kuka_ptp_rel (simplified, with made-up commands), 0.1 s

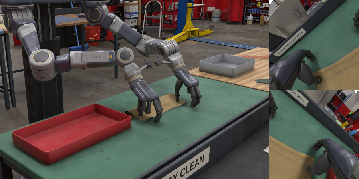R joints 8 64 -72 61 30 -68 54, 647 -16 20, 0 0 -100, 100 -1 0, 64, tips 15 8 124, 24 86 125, 6 86 125, -10 40 66, -22 40 59. L joints 35 59 -68 70 36 -64 29, 652 209 21, 0 0 -100, -100 0 0, 64, tips 15 -7 124, 24 -86 125, 6 -86 125, -10 -41 65, -22 -39 60. Torso joints 542. Base. Camera 1428 -901 520, -66 68 -32, 72 70 1

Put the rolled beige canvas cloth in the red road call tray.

R: PTP_REL {A1 0.04, A2 0.31, A3 0.24, A4 0.31, A5 0.20, A6 -0.51, A7 -0.15}
R: GRIP(64.3)
L: PTP_REL {A1 0.00, A2 0.32, A3 0.24, A4 0.30, A5 0.21, A6 -0.53, A7 -0.01}
L: GRIP(64.0)
